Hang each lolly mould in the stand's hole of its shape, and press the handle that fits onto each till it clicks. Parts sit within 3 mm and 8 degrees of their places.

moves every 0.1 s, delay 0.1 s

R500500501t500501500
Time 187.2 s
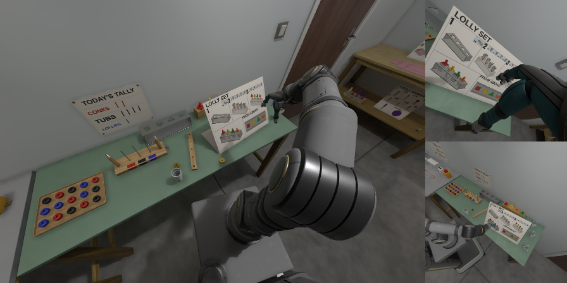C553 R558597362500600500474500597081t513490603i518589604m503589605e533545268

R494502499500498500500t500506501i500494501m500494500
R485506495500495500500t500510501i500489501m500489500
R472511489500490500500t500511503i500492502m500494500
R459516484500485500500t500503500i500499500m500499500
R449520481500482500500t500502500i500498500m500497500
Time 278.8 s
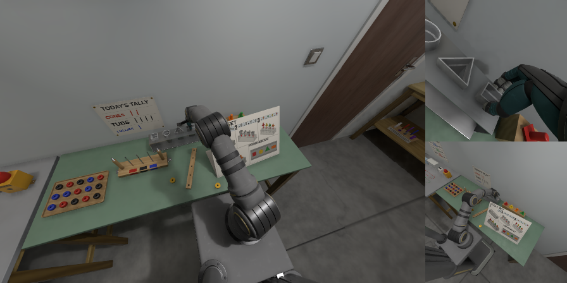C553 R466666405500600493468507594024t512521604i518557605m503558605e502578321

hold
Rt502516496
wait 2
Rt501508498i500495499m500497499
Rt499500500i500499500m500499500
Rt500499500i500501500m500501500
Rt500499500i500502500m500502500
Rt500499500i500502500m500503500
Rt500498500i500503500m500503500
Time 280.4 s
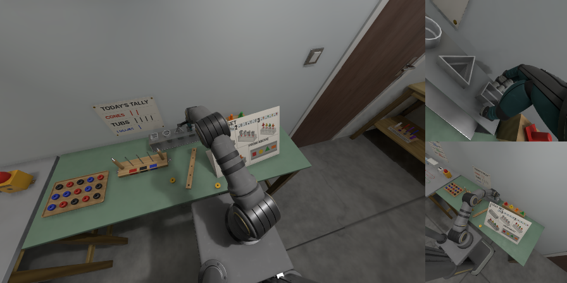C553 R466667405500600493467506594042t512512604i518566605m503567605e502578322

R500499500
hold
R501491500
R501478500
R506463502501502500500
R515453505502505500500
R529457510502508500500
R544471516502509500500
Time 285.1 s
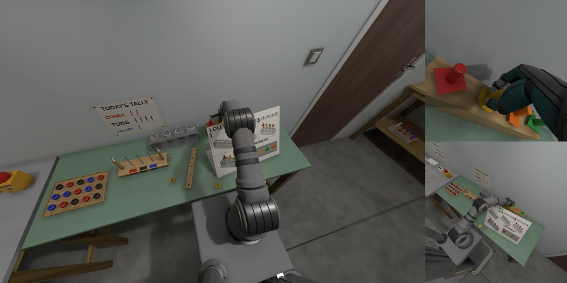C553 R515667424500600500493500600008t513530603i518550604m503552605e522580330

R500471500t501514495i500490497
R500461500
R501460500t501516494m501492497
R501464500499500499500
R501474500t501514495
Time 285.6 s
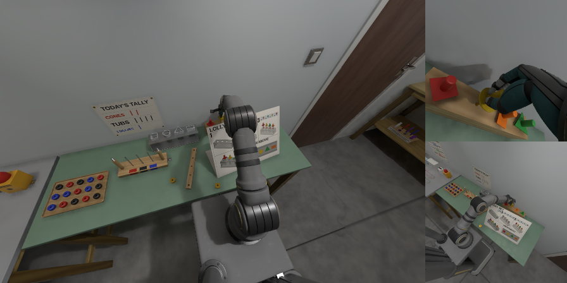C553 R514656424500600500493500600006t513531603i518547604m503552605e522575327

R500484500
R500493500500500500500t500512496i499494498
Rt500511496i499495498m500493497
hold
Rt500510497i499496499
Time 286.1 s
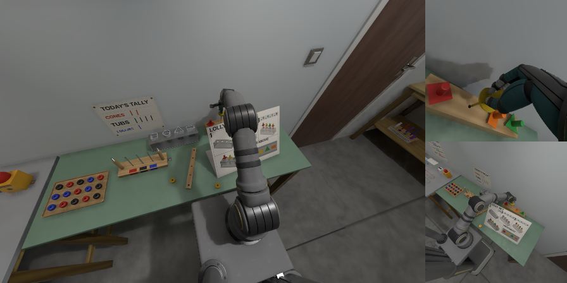C553 R515650424501600500493500600007t513530604i518547604m503552605e521572326

R500498500t500509497
R497487497500498500500
R491475493500496500500m501494498
R478472482500494500500t500508498i500496499
R465478470500493500500t500507498i500497499
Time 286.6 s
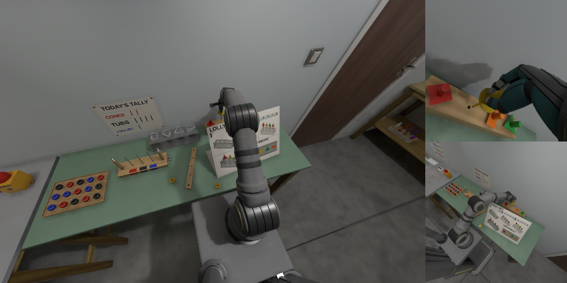C553 R514646423501600500491500600007t513530604i518548605m503551605e521571324

R456488462500493500500
R452495458500493500500t500506498i499499499m501496498
R450498458500493500500t499504498i499500499
R448499459500493500500t499503499
R445499463500493500500t500505498i500498499
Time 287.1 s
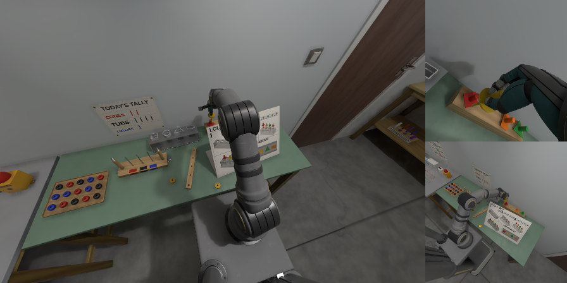C553 R497641409501600501482499598008t513529604i518549604m504552605e516561313

R443500467500492500500t500510497i500496499m500494498
R441500473499492500500t501512496i500495498m500494497
R439500478499492500500t501513496i499494498m500493497
R437500484499493500500t501512496
R435499489500493500500i500496499e469514496
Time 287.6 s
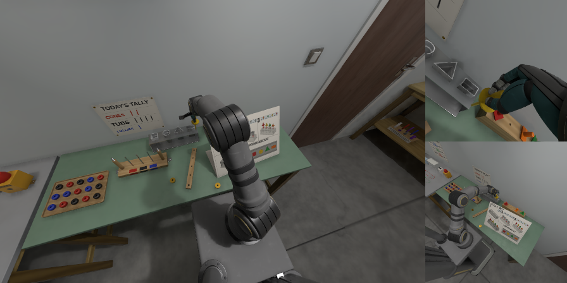C553 R473641395501600501471500596007t513530604i518547604m503551605e508559306

R435499494501493500500t500511496
R434500498501493500500
R435500500500493500500
R438500502500493500500t500509497
R448500501500494501500t500510497
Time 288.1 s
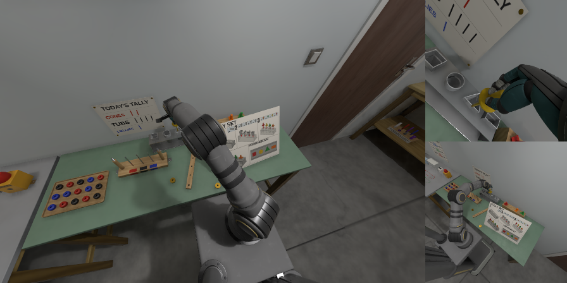C553 R449641392501600501463500593007t513530604i518547604m503551605e496567306

R460500501501495501500t500512496i499495498m501492497
R477499500
R490499501
Rt500510497i499496499
Rt500509497i500497499
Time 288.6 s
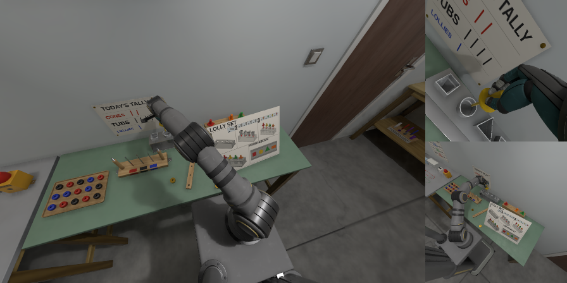C553 R430641393501600501456499590007t513530604i518547604m503552605e490576309

Rm500493497
Rt500508497i500498499m500494497
Rt500507498i499499500
hold
R502499501m501493497
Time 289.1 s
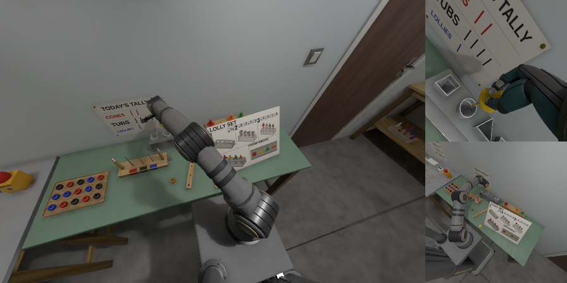C553 R430641393501600501456499590007t513530604i518548604m503551605e489576309

Rt499506498m501494497
Rt499504499i500500499m501495498
Ri500501500
R501499500
Rt500507498i500499500
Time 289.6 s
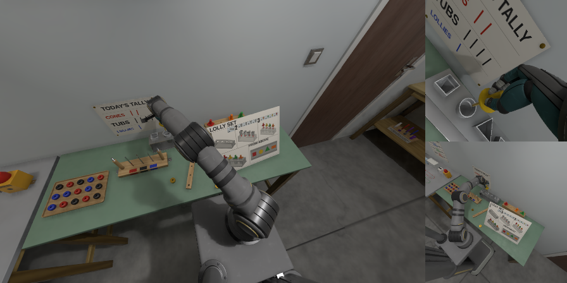C553 R430641393501600501456499590009t513529604i517548604m504551605e490576309

hold
R501506500499501500500
R501518500497501501500
R500531500497501502500
R501540500
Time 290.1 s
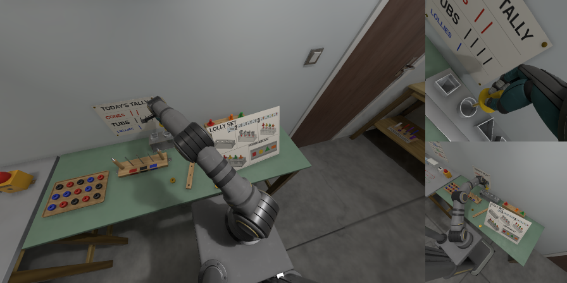C553 R430643393501600500457500590009t513529604i518548605m504551605e489577309

R500540500
R501534500
R501526500
R501519500t500506498i500499500
R501515500
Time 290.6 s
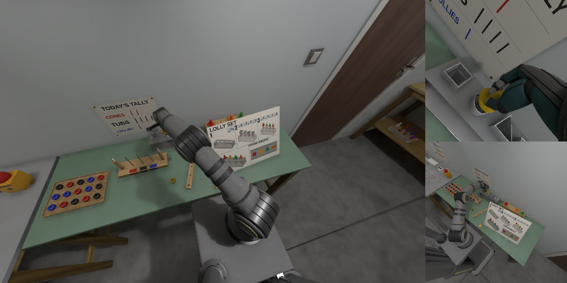C553 R430657393499600499457501590009t513529604i518548605m504551605e487582312

R501510500m500495498
R501507500
R501506500
R501506500t500508498i500498499
Rt500510497i500496499m500494498
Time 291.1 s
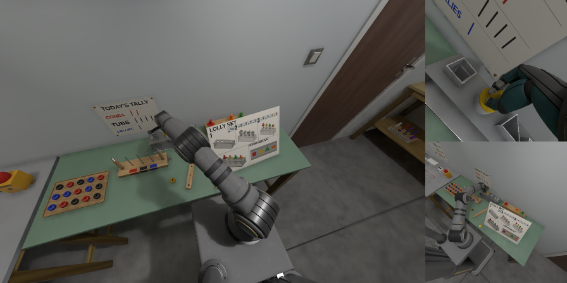C553 R430662393499600499457500590008t513529604i518548605m503551605e487584313

R501502499t500512496i500496498
R501498500i500496498m500493498
R501494500
R501490500i499497499
R501489500t500509497i499498500
Rt499506498i499500500m501494497
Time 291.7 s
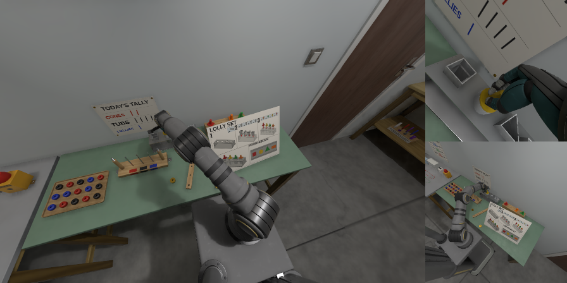C553 R430661393499600499457501590006t513530604i518547604m503551605e487583312

hold
Rt499505499m501495498
Rm501494498
Rt499507498i500499500
hold
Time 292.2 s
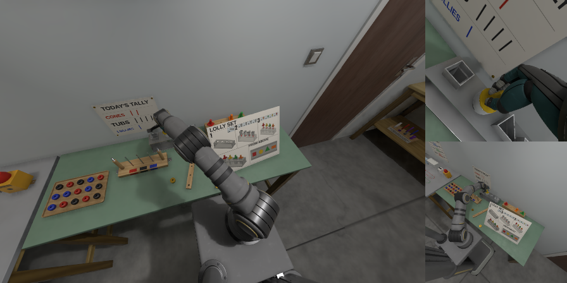C553 R430659393499600499457501590008t513529604i517548604m503551605e487583312

R501500500t499505498i500501500m500495498
R501504500t499504498
R501509500t499503499m500496498
R501509500t499505499m501495498
Rt500509498i500497500m501494498
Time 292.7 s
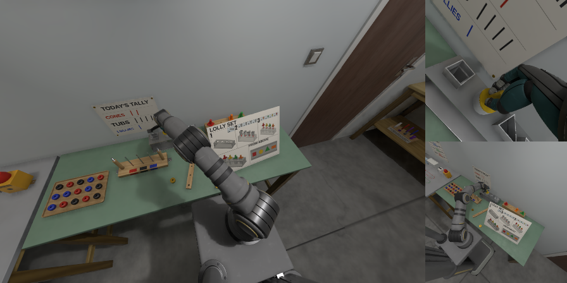C553 R430659393499600499457501590008t513529604i517548604m503551605e487583312

Rt500511497i500496499
Rt500510497
Rt499507498i500499500m500494498
Rt499504498i500501500m500495498
Rt499503499m500496498
Rt499502499i500501500m501496499
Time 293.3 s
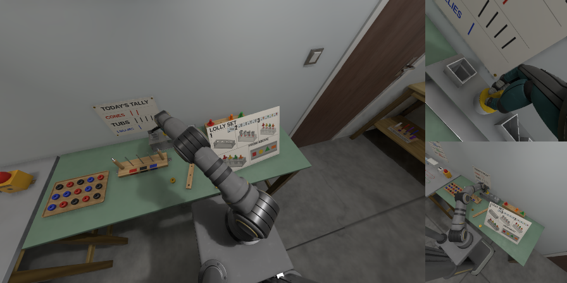C553 R430661393499600499457501590008t513529604i518548605m503551605e487584312

Rt499503499
Rt499506499i500498500m501495499
R500501499t499506498m500495498
hold
Rt499505499i500499500
R501500500t499504499i500500499
hold
Rt500502499i499500500m500498499
Rt500500499i500500501m500499500
Rt500499500i500501501m500501500
Rt500498500i500501500m500502500
Rt500498500i500502500m500502500
Rt500497500i500503500m500503500
